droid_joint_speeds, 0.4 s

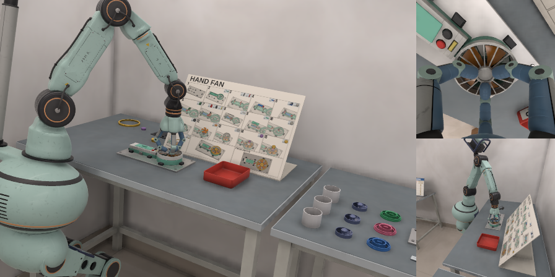R joints 36 17 119 12 36 31, 311 -241 43, 0 1 -100, 23 -97 -1, 23, tips 0 -21 132, 17 10 132, -17 9 133. Torso joints 168. Base. Camera -1097 -1137 646, 84 44 -30, 49 -87 9

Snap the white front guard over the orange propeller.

[-0.01, 0.05, 0.00, 0.01, -0.05, -0.01, 0.94, 0.000, 0.000, 0.000, 0.000, 0.000, 0.000, 0.000, 0.000, 0.000, 0.000, 0.000, 0.000, 0.000]
